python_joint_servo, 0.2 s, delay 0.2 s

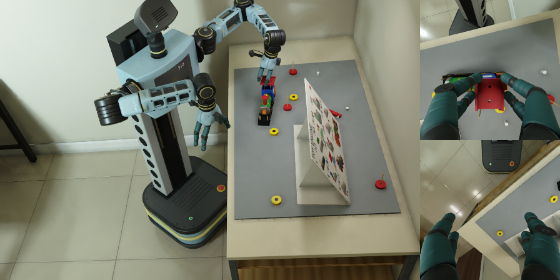R joints 136 35 -114 100 -53 89 147, 433 -130 1075, 0 0 -100, 0 100 0, 112, tips 19 -66 131, 19 66 131, -19 66 131, -19 -66 131. L joints 79 97 -74 129 -74 101 150, 288 353 934, -23 -10 -97, -44 90 1, 28, tips 19 25 130, 19 -20 129, -19 -33 131, -19 32 131. Torso joints 631. Base. Camera 1274 -860 2213, -53 45 -72, 74 66 -13
right.servo_j([2.372, 0.611, -1.992, 1.743, -0.933, 1.560, 2.559])
right.gripper.move(0.112)
right.move_thumb(0.019, -0.066, 0.131)
right.move_index(0.019, 0.066, 0.131)
right.move_middle(-0.019, 0.066, 0.131)
right.move_ring(-0.019, -0.066, 0.131)
left.servo_j([1.378, 1.696, -1.285, 2.252, -1.283, 1.770, 2.611])
left.gripper.move(0.028)
left.move_thumb(0.019, 0.025, 0.130)
left.move_index(0.019, -0.020, 0.129)
left.move_middle(-0.019, -0.033, 0.131)
left.move_ring(-0.019, 0.032, 0.131)
torso.move(0.631)
base.move(0.000, 0.000, 0.000)

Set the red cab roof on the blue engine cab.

right.servo_j([2.371, 0.612, -1.994, 1.746, -0.935, 1.557, 2.560])
left.servo_j([1.403, 1.708, -1.333, 2.267, -1.283, 1.736, 2.669])
left.move_index(0.019, -0.019, 0.129)
left.move_middle(-0.019, -0.020, 0.129)
left.move_ring(-0.019, 0.019, 0.129)
torso.move(0.632)
